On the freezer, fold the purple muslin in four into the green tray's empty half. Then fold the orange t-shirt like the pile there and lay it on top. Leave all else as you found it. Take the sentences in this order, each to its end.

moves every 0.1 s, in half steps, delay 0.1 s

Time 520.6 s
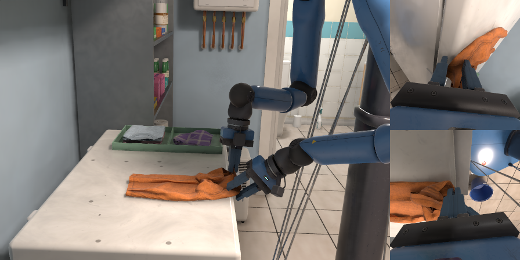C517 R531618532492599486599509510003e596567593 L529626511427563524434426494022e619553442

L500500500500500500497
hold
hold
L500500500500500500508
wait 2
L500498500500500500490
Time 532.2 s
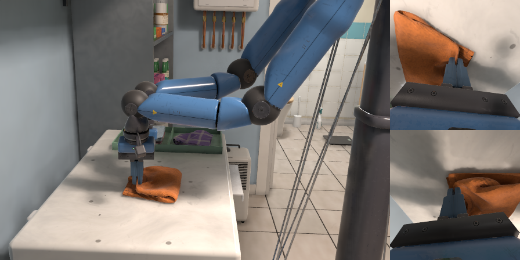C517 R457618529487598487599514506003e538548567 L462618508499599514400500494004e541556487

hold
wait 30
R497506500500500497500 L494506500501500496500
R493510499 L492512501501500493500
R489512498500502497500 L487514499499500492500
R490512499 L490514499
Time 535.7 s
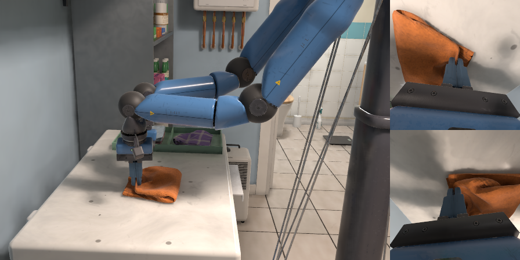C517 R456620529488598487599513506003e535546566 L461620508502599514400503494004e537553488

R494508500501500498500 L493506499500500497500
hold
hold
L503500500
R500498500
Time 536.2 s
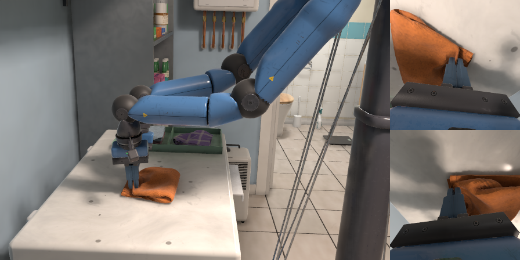C517 R455621529489599487599512506003e534544565 L459621508504599514400505494004e535552488

hold
hold
hold
R500498500
hold
hold
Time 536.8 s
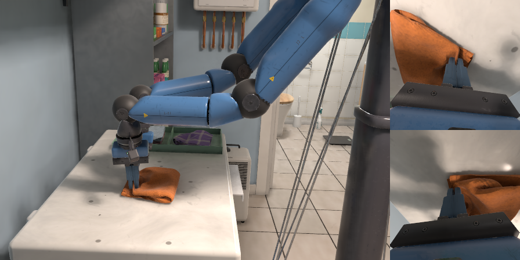C517 R455621529489599487599512506003e534544565 L459621508504599514400505494004e535552488

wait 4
R500500500500500500521 L500500500500500500520
hold
R497500500 L497500500
R497502500
R497502500499500502500 L496500499
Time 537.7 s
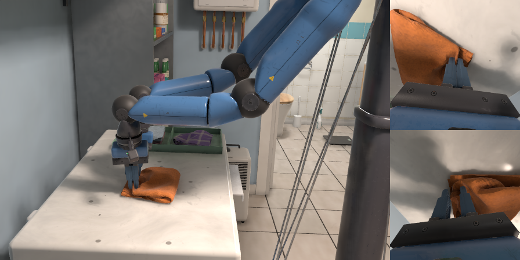C517 R455621529489599487599512506024e533544565 L459621508504599514400505494004e535551488

R497500500500498503500 L496500499
R494498500499498504500 L490500499
R489498498499500507500 L482500500500500503500
R482498500501500508500 L474498499500500506500
R477498499501500508500 L470498498499500507500
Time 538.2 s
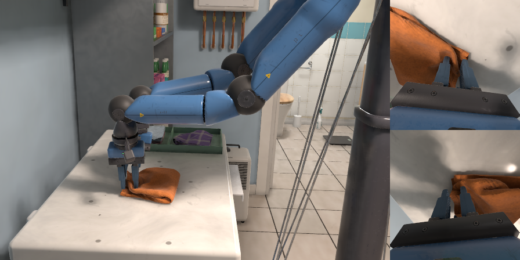C517 R452621529484598487598517506024e533544565 L455621507503599514400503494024e531549488

R479492500498500509500 L470494498499500507500
R486472501499500507500 L479472497499500513500
R496452507500500506513 L488448492498500517513
R511432515 L509430484500500516500
R523424525 L525422477500500516500
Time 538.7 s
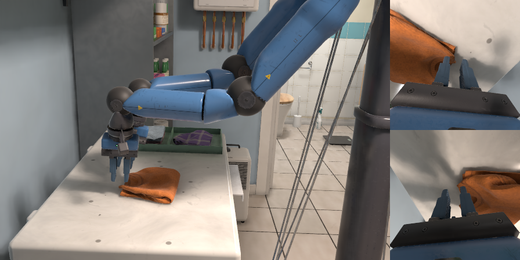C517 R449611530479597486597522506024e536547567 L450611505491599514401492494024e535552487

R528420529 L532420475498500514500
R527426526 L531426477498500511500
R515456516 L517456486
R503486505 L507486495
hold
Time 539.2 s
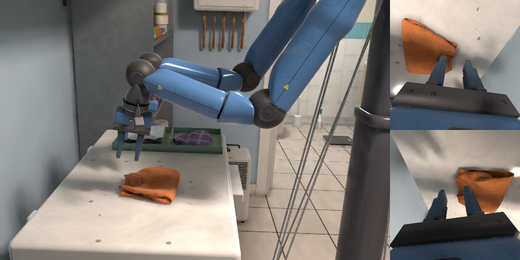C517 R455597536478597486597523506037e541551570 L456596501482598513402483494037e544557485

L498502499500500500500
hold
R503498500
hold
hold
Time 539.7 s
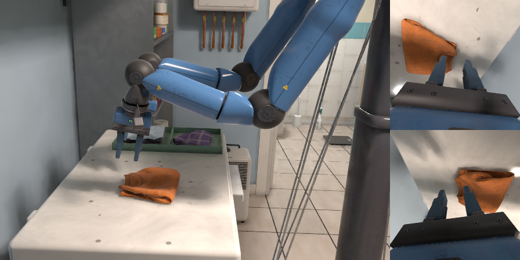C517 R454597535479597486597522506037e541551570 L456597500482598513402483494037e544557485

hold
R527492521500502503500 L511512512498502496536
R557484541500502506500 L523524523495504493500
R570482550500502506500 L532528528495504493500
R572480552500502506500 L532526530495504493500
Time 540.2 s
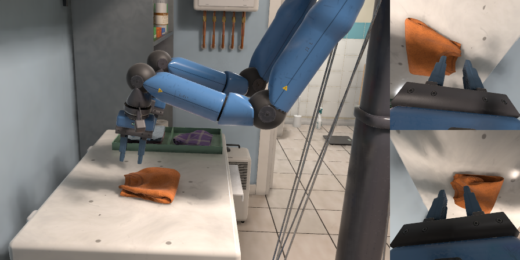C517 R464594542475596487597526505037e552558575 L460601504487599511401487496040e546558486

R570482550502502504500 L529526528494504492500
R569484549502502504500 L526528525494504492500
R567484548502502504500 L527528524497502492500
R567484548500502506500 L527528524497502492500
R569486552500504506500 L523526520495504493500
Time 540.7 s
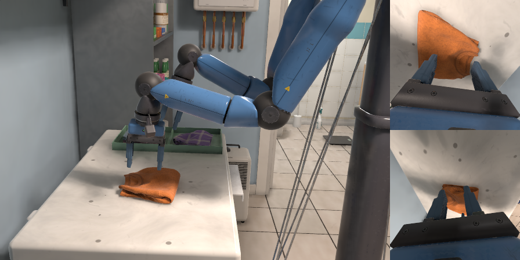C517 R483589556470595488595531503037e571565583 L468609511494600506400494500073e549559489

R569490555499504507500 L517524514495504496500
R569490555499504507500 L512524513497502497500
R569490555498504506500 L514526512497502497500
R568492553498504506500 L512524510497502497500
R568492553498504506500 L512526510497502497500
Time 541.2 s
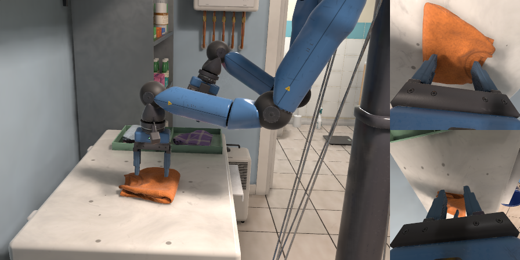C517 R502586571463592487593537499037e594568589 L472616515498600503400498502073e550559491

R568492553498504506500 L514524512495502496500
R562492551499504507500 L512524510
R539494531 L506514508498502499500
L503504503
hold
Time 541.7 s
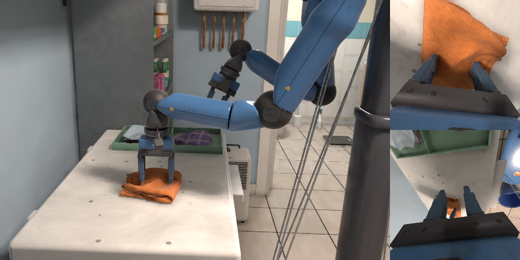C517 R515585581459590487591541496037e611565588 L474621517500600500400500504073e550559492

hold
hold
hold
R503500500
R503500503
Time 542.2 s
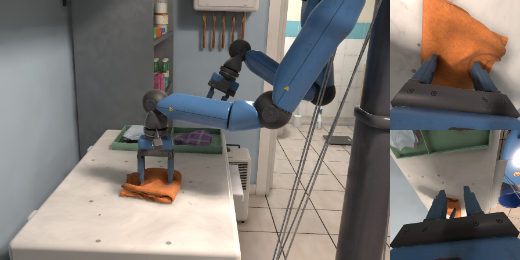C517 R514585580459590487591541496037e611565588 L474621517500600500400500504073e550559492

R502500501
hold
hold
R500500500
hold
hold
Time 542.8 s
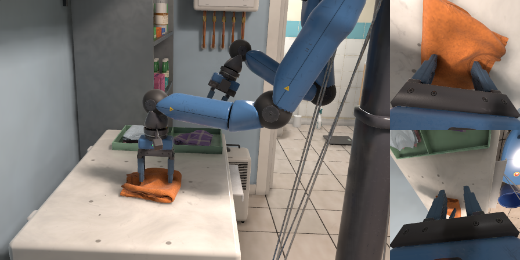C517 R514585581459590487591541496037e611565588 L474621517500600500400500504073e550559492

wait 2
L500502500
L500504500
L500504500
L500504500
hold
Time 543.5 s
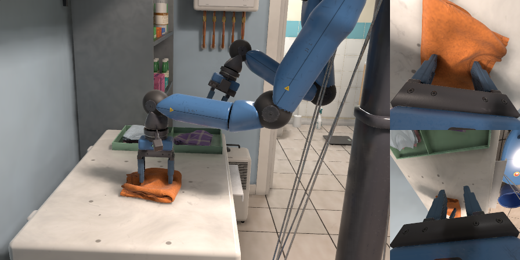C517 R514585581459590487591541496037e611565588 L474622517500600500400500504073e550559492

L500502500
hold
L500502500
L500502500
hold
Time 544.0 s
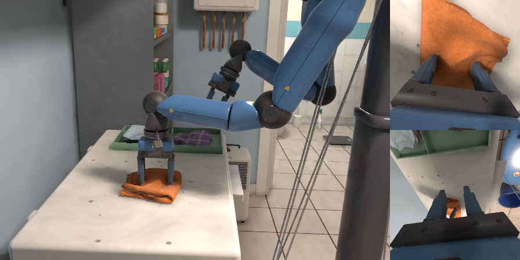C517 R514585581459590487591541496037e611565588 L474622517500600500400500504073e550559492

hold
hold
L500502500
L500506500
L500506500
L500504500
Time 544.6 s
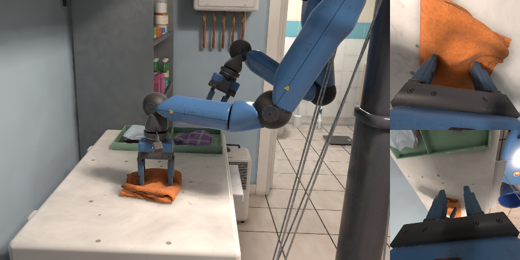C517 R514585581459590487591541496037e611565588 L474623517500600500400500504073e550559492

L503504500
L503504500
hold
L500502500
L500504500
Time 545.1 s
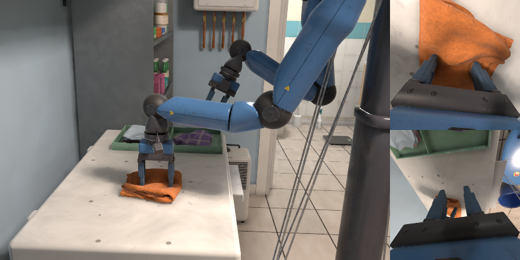C517 R514585581459590487591541496037e611565588 L474624517500600500400500504073e550559492

hold
L500502500
L500504500
hold
hold
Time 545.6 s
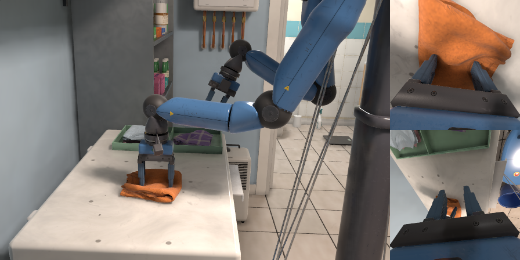C517 R514585581459590487591541496037e611565588 L474625517500600500400500504073e550559492

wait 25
L501504493500494500500
L503504484500486500500
L503504479499484502500
L504504477499484502500
L504504477500484500500
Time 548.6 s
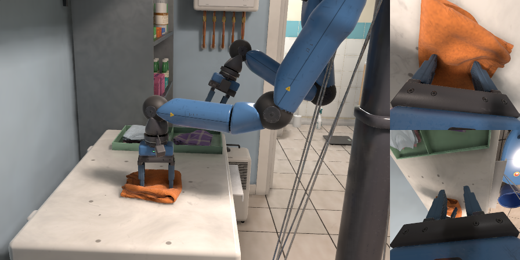C517 R514585581459590487591541496037e611565588 L474625514500600500400500495073e551560491

L504504477500484500500
L504504477499484502500
L504504477499484502500
L504504477499484502500
L506504478500484500500
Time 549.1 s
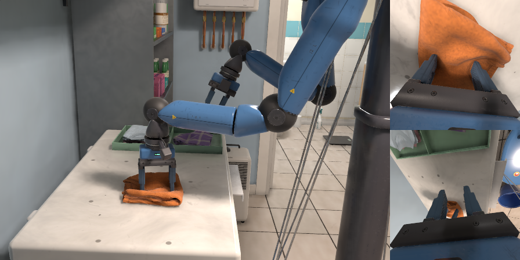C517 R514585581459590487591541496037e611565588 L475625508500600500402500480073e553561489

L504504483500490500500
hold
hold
L501504498
hold
hold
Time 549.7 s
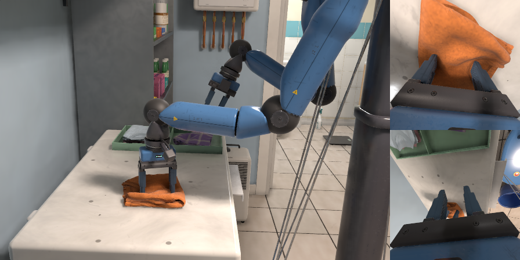C517 R514585581459590487591541496037e611565588 L476625506500600501403500474073e554561488

hold
L504504490499494502500
L504504480499486502500
L504504474497482500500
L504506474498482499500
L505504473500482500500
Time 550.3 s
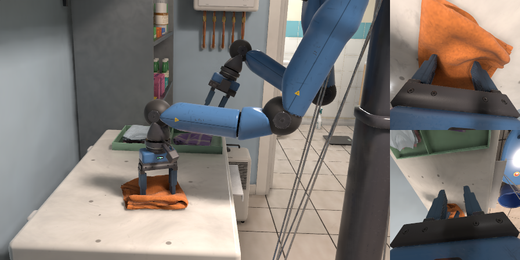C517 R514585581459590487591541496037e611565588 L477625502500600500407500463073e555562486

L505504473499482502500
L505506473499482502500
L505504473499482502500
L507504474497482500500
L505504473497482500500
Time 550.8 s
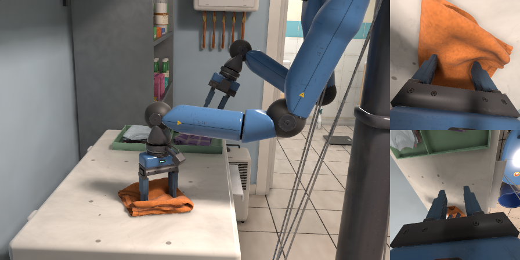C517 R514585581459590487591541496037e611565588 L478625495500600500415500448073e557563484

L504504474499482502500
L504504474499482502500
L505504473498482499500
L505504473498482499500
L507504474497482500500
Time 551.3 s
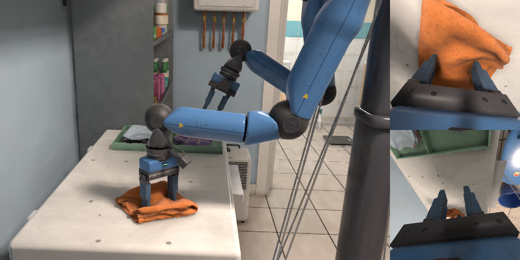C517 R514585581459590487591541496037e611565588 L479625489500600500425500434073e558563483

L507504474497482500500
L503504481499488502500
hold
L501504496
hold
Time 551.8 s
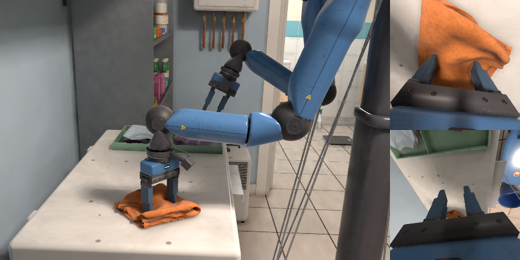C517 R514585581459590487591541496037e611565588 L479625485500600500431500428073e559564482

hold
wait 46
L502504491498494499500
L504504480498486499500
L507504474499482502500
L508504473499480502500
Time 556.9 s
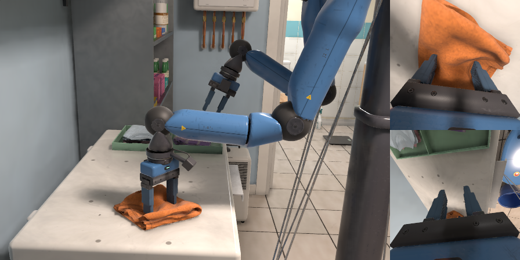C517 R514585581459590487591541496037e611565588 L480625482500600500437500423073e560564481

L506504471497478500500
L506504471498478499500
L508504473498480499500
L508504473499480502500
L506504471499480502500
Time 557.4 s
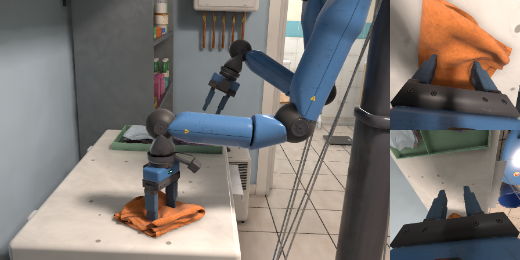C517 R514585581459590487591541496037e611565588 L482625475500600500453500412073e561564479

L506504471497478500500
L506504471498478499500
L506504471498480499500
L506504471497480500500
L508504473497478500500
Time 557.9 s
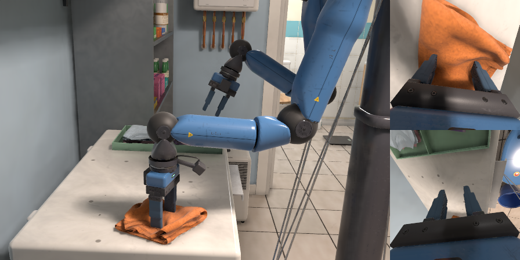C517 R514585581459590487591541496037e611565588 L483625469501600500469500405073e562564478

L508506473499478502500
L508506473500480500500
L506504471498480499500
L506506471497480500500
L506506471497478500500
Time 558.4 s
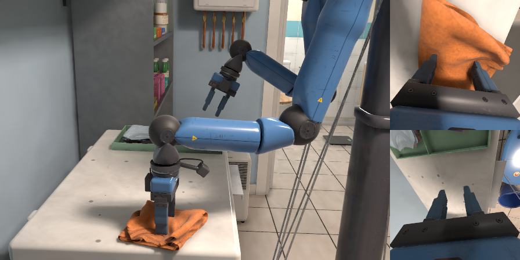C517 R514585581459590487591541496037e611565588 L485625461500600500490500401073e563565476

L508504473498478499500
L508506473498480499500
L508506473498480499500
L506504478497484500500
hold
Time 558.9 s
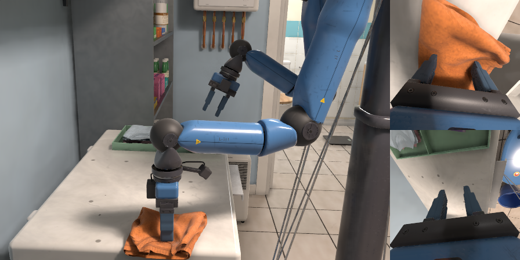C517 R514585581459590487591541496037e611565588 L486625455500600501508501400073e563565474

L504506495498498499500
L503506497
hold
hold
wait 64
L501492498
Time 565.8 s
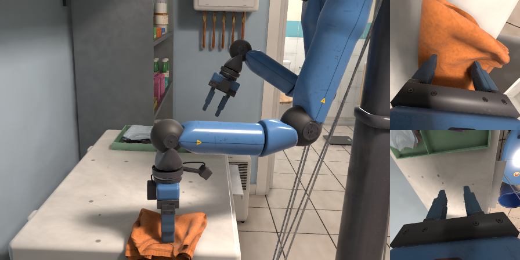C517 R514585581459590487591541496037e611565588 L486625455500600501509501400073e563565474

L503482497
L501476496497500500503
L501474496
L499478489510502501500
L496482478521504500500
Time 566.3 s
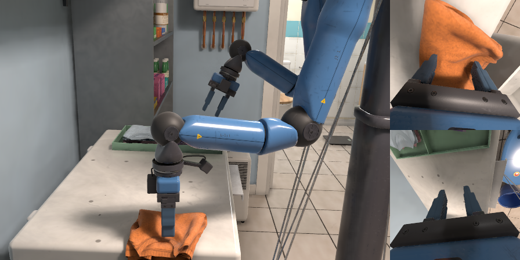C517 R514585580459590487591541496037e611565588 L486620454500600500508500400074e563564474

L495482472527504500500
L494484471528504498500
L495484472527504500500
L495486472527504500500
L497496470530506499500
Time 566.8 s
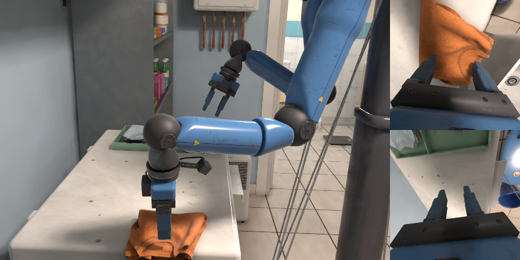C517 R514585580459590487591541496037e611565588 L485616447501597523505523403076e557562467

L495506466533506502500
L495512464533504502500
L495514464533504502500
L496512465530506502500
L496510468529506504500
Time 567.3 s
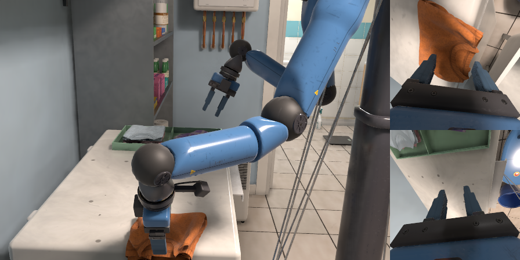C517 R514585580459590487591541496037e611565588 L483618437502584554499554416076e545551449

L497506479520502501500
hold
L503500500
hold
hold
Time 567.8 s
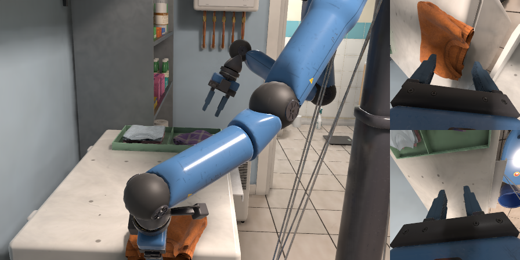C517 R514585580459590487591541496037e611565588 L483619433502577563498563423076e540546443

L500502503
L500506506
L501508508
L501508508
L501508508
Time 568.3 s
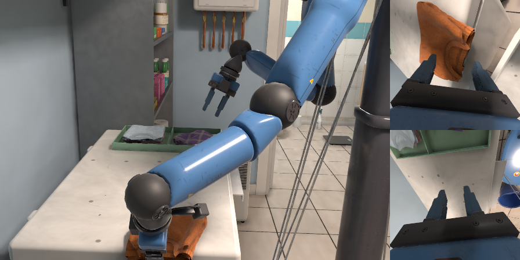C517 R514585580459590487591541496037e611565588 L483620434503577563498563423076e540546444

L503508508
L503508508
L501508508502500501500
L499508507
L502508507
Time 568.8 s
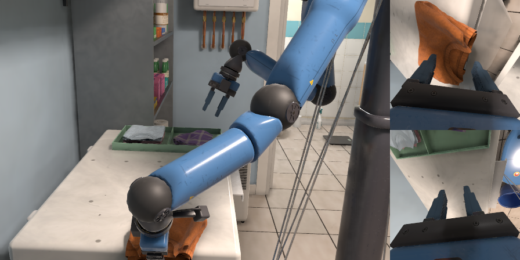C517 R514585580459590487591541496037e611565588 L484622437502577564497564423076e541547445

L501508508
L501508508
L501506508
L502506507
L502508507
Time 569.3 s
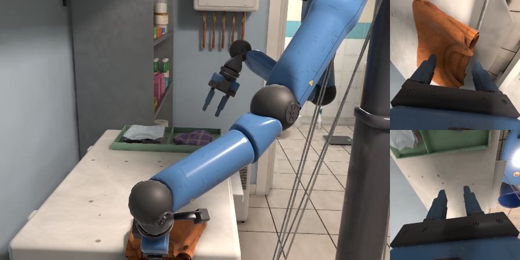C517 R514585581459590487591541496037e611565588 L484624439502577564497564423076e541548446

hold
L500502503
hold
hold
L500500500500502500484
hold
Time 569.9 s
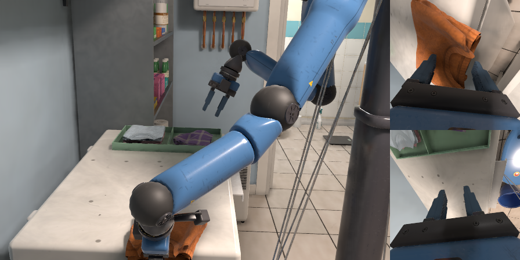C517 R514585580459590487591541496037e611565588 L484626440502577564497564423076e541548446

hold
hold
L501498498500498500485
hold
hold
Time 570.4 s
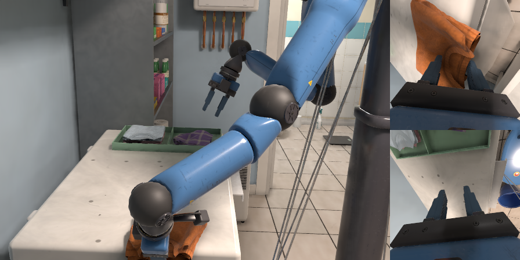C517 R514585580459590487591541496037e611565588 L484625439502577564497564423045e541548446

L500500500500500500487
hold
hold
L500500500500500500490
L500500500500500500490
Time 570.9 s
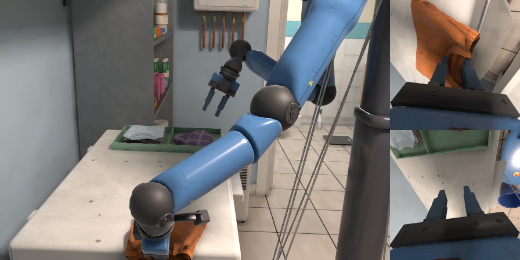C517 R514585580459590487591541496037e611565588 L484626439502577564497564423026e541548446

L502498501500500500497
hold
L500500500
L500500500500500500508
hold
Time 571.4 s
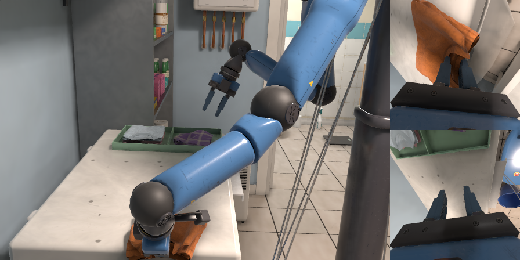C517 R514585580459590487591541496037e611565588 L484625440502577564497564423019e541548446

hold
L500500500500500500490
L500500500500500500490
L500500500500500500490
L500500500500500500494
hold
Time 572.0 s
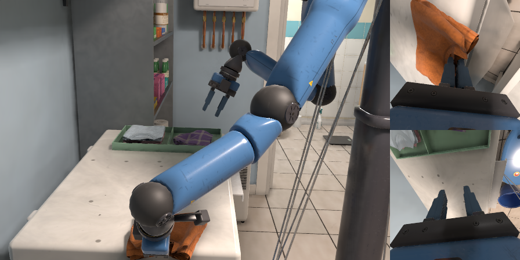C517 R514585580459590487591541496037e611565588 L484626439502577564497564423009e541548446

hold
L500498503500500500495
hold
hold
hold
